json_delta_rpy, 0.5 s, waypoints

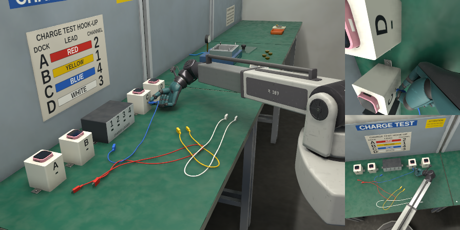R 666 -482 48, 78 63 -1, 2 -4 -100, 0, tips 17 44 121, 16 60 122, 7 33 70, -8 29 64, -17 31 56. Base. Camera 344 895 590, 15 -90 -40, -99 -15 -3

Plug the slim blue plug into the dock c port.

{"arm": {"position": {"x": 8.2, "y": 1.2, "z": 0.7}, "rotation": {"roll": 0.0, "pitch": -0.7, "yaw": -0.9}, "thumb": {"thumb_x": 3.0, "thumb_y": 30.0, "thumb_z": -18.0}, "index": {"index_x": 6.0, "index_y": -32.5, "index_z": -15.0}, "middle": {"middle_x": -0.1, "middle_y": -0.4, "middle_z": -0.1}, "ring": {"ring_x": 0.1, "ring_y": 0.6, "ring_z": -1.4}, "little": {"little_x": 0.8, "little_y": 0.1, "little_z": 0.8}}, "base": {"forward": -0.1, "left": -0.3, "turn_left": 0.0}}
